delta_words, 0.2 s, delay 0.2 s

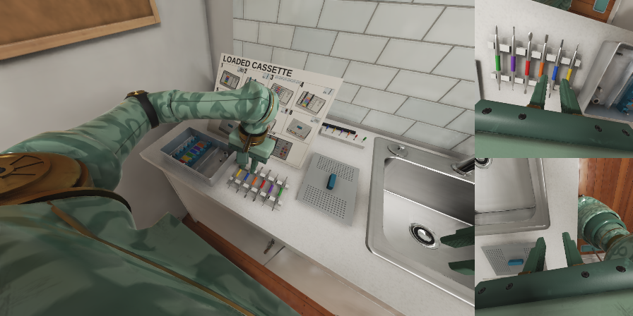R 357 295 45, 1 100 0, -41 0 -91, 30. L 33 388 287, -3 100 -2, -86 -1 51, 22. Base. Head 34 50. Camera 464, 0 77 64, 100 0 0

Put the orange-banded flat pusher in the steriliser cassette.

R right 0 L right 22 down 2 near 16 tipaway 1 tipright 1 B500500500
